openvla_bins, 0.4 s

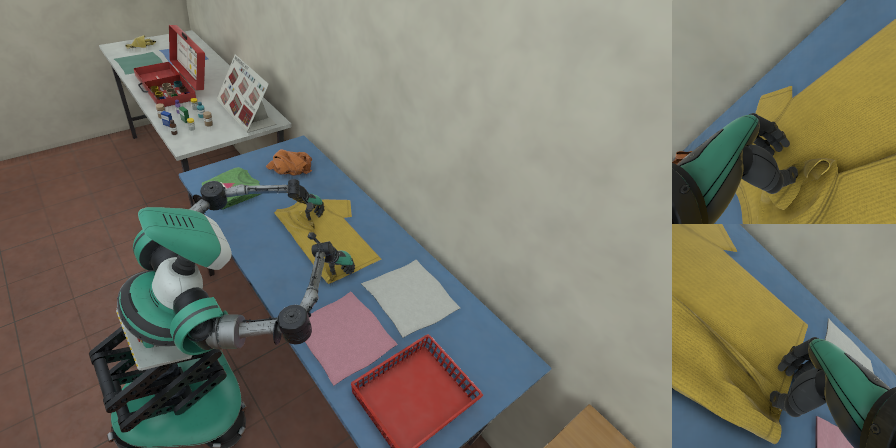R 13 189 1768, -8 72 69, 82 -35 46, 33, tips 15 23 125, 21 70 126, 4 70 125, -12 70 122, -27 72 110. L -100 -36 1974, -9 71 70, -82 35 -45, 32, tips 15 -23 124, 21 -70 125, 4 -71 125, -12 -70 122, -28 -72 109. Base. Camera 1395, 7 -71 -70

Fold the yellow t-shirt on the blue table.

140 119 129 128 128 128 85 128 128 128 128 128 128 128 128 128 128 128 128 128 128 128 141 119 132 128 128 128 84 128 128 128 128 128 128 128 129 128 128 128 128 128 128 128 128 128 128
